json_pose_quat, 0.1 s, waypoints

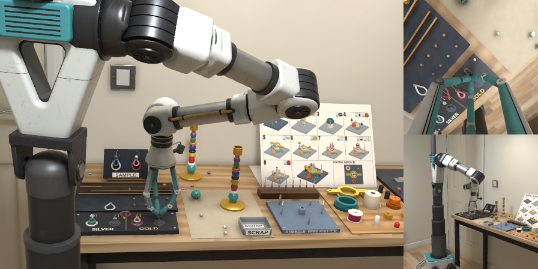R 327 -178 37, 0 0 -100, -88 -47 0, 0, tips 0 -5 199, 5 4 199, -5 4 199. Base. Camera -911 -409 720, 94 9 -33, 12 -99 7
{"arm": {"position": [0.327, -0.178, 0.037], "rotation": [0.000, -0.857, 0.515, 0.002], "gripper": 0.000, "thumb": [0.000, -0.005, 0.199], "index": [0.005, 0.004, 0.199], "middle": [-0.005, 0.004, 0.199]}, "base": [0.000, 0.000, 0.000]}

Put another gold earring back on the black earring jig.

{"arm": {"position": [0.329, -0.180, 0.032], "rotation": [0.001, -0.861, 0.508, -0.001], "thumb": [0.000, -0.003, 0.200], "index": [0.004, 0.002, 0.199], "middle": [-0.005, 0.002, 0.199]}, "base": [0.001, 0.000, 0.000]}
